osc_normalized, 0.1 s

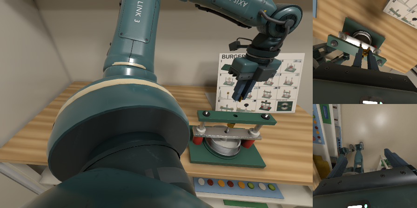R 307 -281 263, 0 0 -100, 0 -100 0, 110. L 419 332 231, 0 0 -100, 99 -15 0, 16. Base. Head 72 39. Camera 55 82 483, 23 74 -64, 95 -30 0

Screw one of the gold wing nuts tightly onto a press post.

[0.000, 0.000, 0.000, 0.000, 0.000, 0.000, -1.00, 0.095, -0.097, 0.018, 0.000, -0.001, 0.124, 1.00, 0.000, 0.000, 0.000, 0.000, 0.000]
